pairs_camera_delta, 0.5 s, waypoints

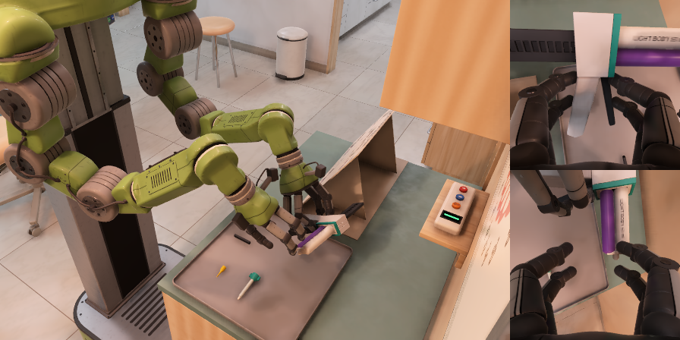R 61 149 905, 56 67 49, 63 4 -77, 54, tips 19 -35 147, 18 35 146, -18 35 147, -18 -35 146. L 140 126 1001, 36 92 11, -72 36 -60, 34, tips 18 22 145, 18 -27 147, -18 -36 147, -18 30 145. Base. Camera 1597, 0 -79 -61

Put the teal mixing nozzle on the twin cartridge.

R: position x=-62 y=+61 z=+29 rotation rx=+31.8 ry=-10.3 rz=-10.5 grip=+1 thumb thumb_x=+0 thumb_y=-1 thumb_z=+0 index index_x=+0 index_y=+0 index_z=+0 middle middle_x=+0 middle_y=+1 middle_z=+0 ring ring_x=+0 ring_y=+0 ring_z=+0 | L: position x=+0 y=-1 z=+0 rotation rx=-0.1 ry=+0.0 rz=-0.1 grip=-15 thumb thumb_x=+1 thumb_y=-25 thumb_z=-11 index index_x=+0 index_y=+44 index_z=-22 middle middle_x=+0 middle_y=+46 middle_z=-19 ring ring_x=+0 ring_y=-38 ring_z=-15 | base forward=+0 left=+0 turn_left=+0.0
